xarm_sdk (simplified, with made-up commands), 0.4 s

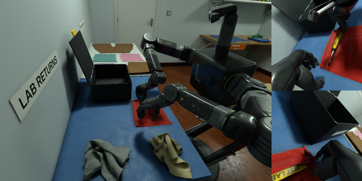R 436 -122 23, 0 0 -100, 58 -82 0, 13, tips 15 27 124, 15 66 126, 7 43 74, -10 41 65, -22 39 59. L 454 128 92, 0 0 -100, -71 70 0, 40, tips 15 -19 124, 21 -75 125, 4 -75 125, -13 -75 122, -28 -77 110. Base. Camera 643 629 577, -19 -82 -53, -98 19 5
right.set_servo_cartesian([436.4, -121.8, 23.1, 179.8, -0.2, 35.4])
right.set_gripper_position(111)
right.move_thumb(14.7, 27.1, 124.4)
right.move_index(14.8, 66.0, 125.8)
right.move_middle(6.7, 43.3, 73.8)
right.move_ring(-10.3, 40.6, 65.3)
right.move_little(-21.7, 38.8, 59.4)
left.set_servo_cartesian([453.9, 127.8, 92.0, -180.0, 0.2, -134.7])
left.set_gripper_position(356)
left.move_thumb(15.1, -19.5, 124.2)
left.move_index(21.1, -74.5, 125.1)
left.move_middle(4.1, -74.7, 125.1)
left.move_ring(-12.6, -75.5, 121.9)
left.move_little(-27.6, -76.8, 109.5)
base.move(0.0, 0.0, 0.0)

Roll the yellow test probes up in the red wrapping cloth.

right.set_servo_cartesian([428.0, -127.4, 48.5, 179.8, -0.2, 35.4])
right.set_gripper_position(145)
right.move_thumb(14.7, 25.3, 124.3)
right.move_index(14.9, 69.1, 125.8)
right.move_middle(6.6, 43.3, 73.8)
right.move_ring(-10.3, 40.1, 66.2)
right.move_little(-21.0, 39.0, 59.2)
left.set_servo_cartesian([453.9, 127.9, 92.0, -180.0, 0.2, -134.7])
left.set_gripper_position(352)
left.move_thumb(15.2, -19.7, 124.2)
left.move_index(21.0, -74.6, 125.1)
left.move_middle(4.1, -74.6, 125.1)
left.move_ring(-12.7, -75.3, 121.9)
left.move_little(-27.5, -77.1, 109.5)
